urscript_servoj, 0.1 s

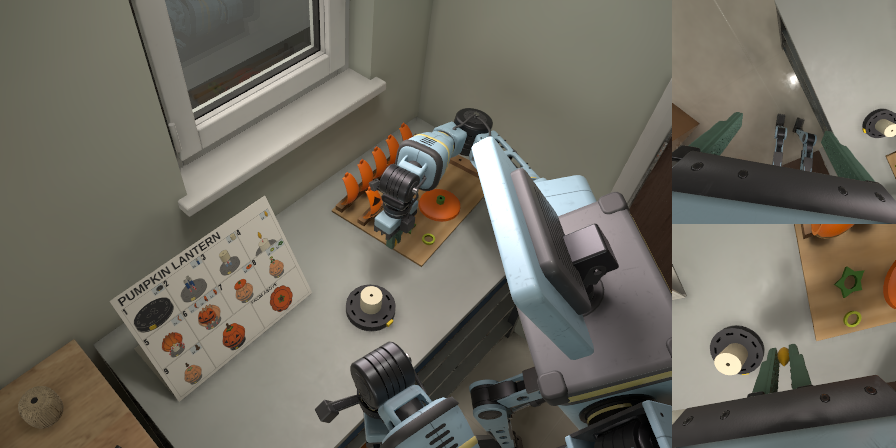R joints 110 77 -69 129 -86 99 -84, 388 -352 139, -1 0 -100, -70 -71 1, 15. L joints 152 37 -95 96 -65 100 -119, 494 179 307, 0 0 -100, 0 -100 0, 110. Torso joints 336. Base. Camera 574 527 1262, -3 -64 -77, -100 5 -1
servoj([1.9167, 1.3490, -1.2023, 2.2485, -1.4981, 1.7310, -1.4622]) # right
rq_move(220) # right
servoj([2.6488, 0.6418, -1.6531, 1.6785, -1.1294, 1.7537, -2.0807]) # left
rq_move(0) # left
set_torso([0.336])
set_base([0.000, 0.000, 0.0000])

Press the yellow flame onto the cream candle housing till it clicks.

servoj([1.9598, 1.1474, -1.2485, 2.1883, -1.5222, 1.7479, -1.3972]) # right
rq_move(255) # right
servoj([2.6456, 0.6429, -1.6543, 1.6804, -1.1307, 1.7507, -2.0808]) # left
set_torso([0.337])
set_base([0.000, 0.000, 0.0003])
